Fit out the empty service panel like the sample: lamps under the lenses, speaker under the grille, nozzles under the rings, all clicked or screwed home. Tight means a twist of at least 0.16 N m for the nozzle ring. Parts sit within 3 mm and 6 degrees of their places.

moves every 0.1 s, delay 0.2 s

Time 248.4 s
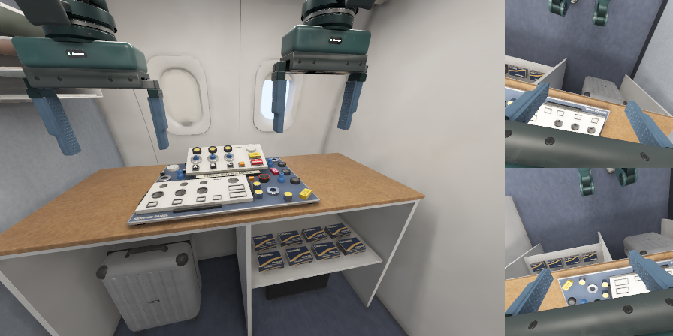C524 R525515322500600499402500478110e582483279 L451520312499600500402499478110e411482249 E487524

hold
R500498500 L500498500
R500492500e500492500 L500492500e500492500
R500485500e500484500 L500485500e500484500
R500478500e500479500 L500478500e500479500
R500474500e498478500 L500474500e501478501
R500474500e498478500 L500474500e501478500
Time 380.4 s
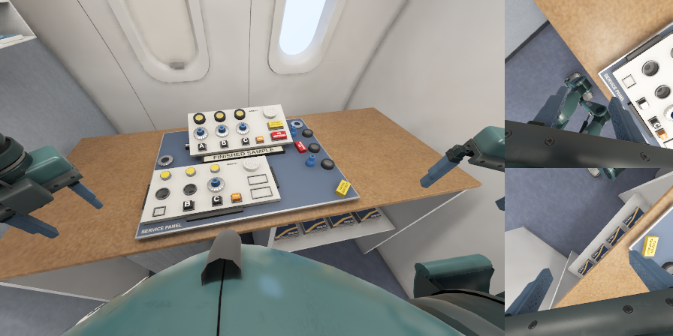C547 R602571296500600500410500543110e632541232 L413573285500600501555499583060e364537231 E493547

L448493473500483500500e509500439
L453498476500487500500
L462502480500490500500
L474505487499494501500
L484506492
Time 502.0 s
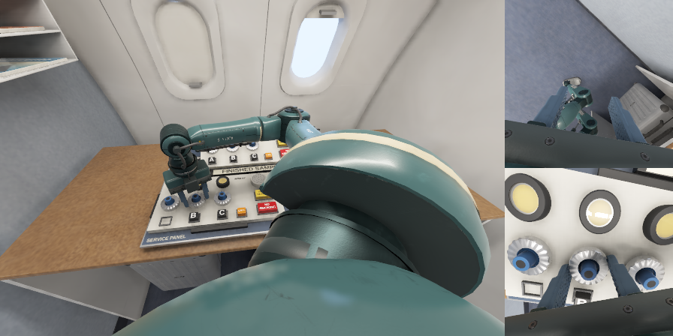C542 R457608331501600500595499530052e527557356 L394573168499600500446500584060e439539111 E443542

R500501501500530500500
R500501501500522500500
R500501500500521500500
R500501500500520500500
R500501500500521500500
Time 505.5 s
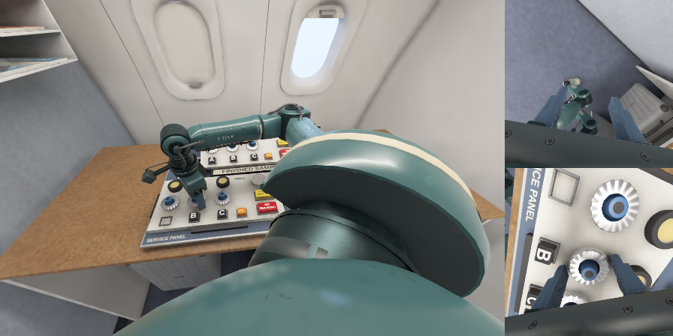C542 R457608331501600500421501561062e527554356 L394573168499600500446500584060e439539111 E443542

R500500500500441500500
R500500500500441500500
R500500500500442500500
R500500500500442500500
R500500500500442500500
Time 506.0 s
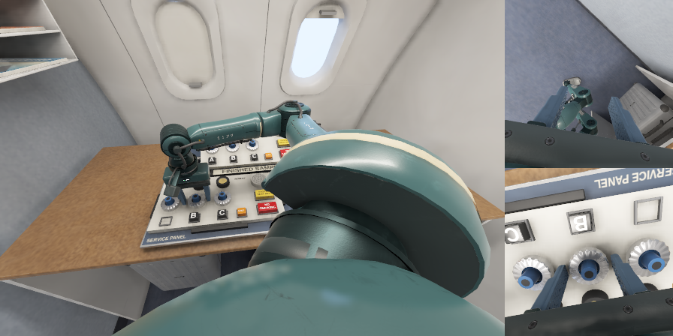C542 R457608331501600500408501461062e527553356 L394573168499600500446500584060e439539111 E443542

R500500500500442500500
R500500500500446500500
R500500500500452500500
R500500500500466500500
R500500500500483500500e501496501
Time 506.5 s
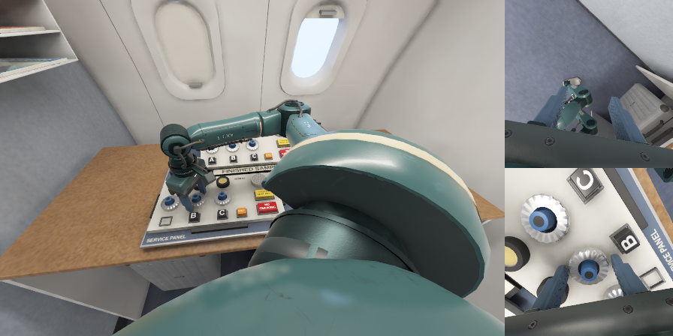C542 R457608331501600500485500401062e527552357 L394573168499600500446500584060e439539111 E443542

hold
hold
hold
R500500500500500500460
R500500500500500500460
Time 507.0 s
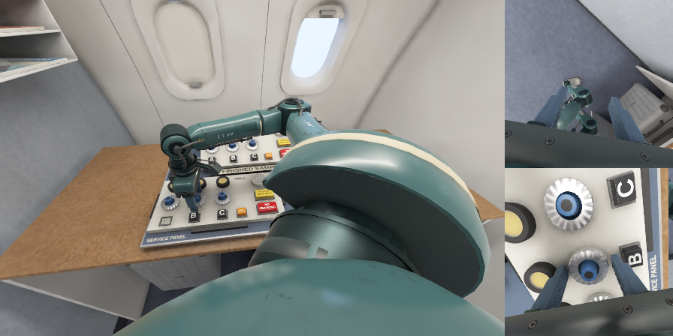C542 R457608331501600500508500400062e527551357 L394573168499600500446500584060e439539111 E443542

R500500500500500500460
R500500500500501500490
R500500500500509500490
R500500500500525500490
R500500500500540500500
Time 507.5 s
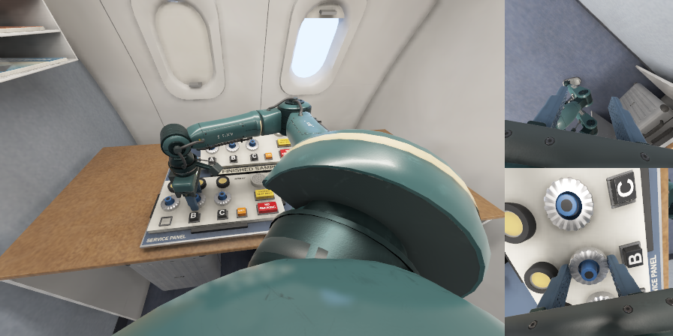C542 R457608331501600500503500400053e527551357 L394573168499600500446500584060e439539111 E443542

R500500500500551500500
R500500500500556500500
R500500500500558500500
R500500500500558500500
R500500500500559500500e500500500
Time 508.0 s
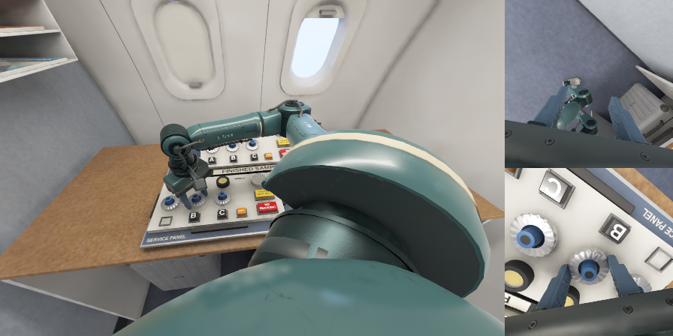C542 R457608331501600500424501435053e527553356 L394573168499600500446500584060e439539111 E443542

R500500500500559500500
R500500500500558500500
R500500500500558500500
R500500500500559500500
R500500500500559500500
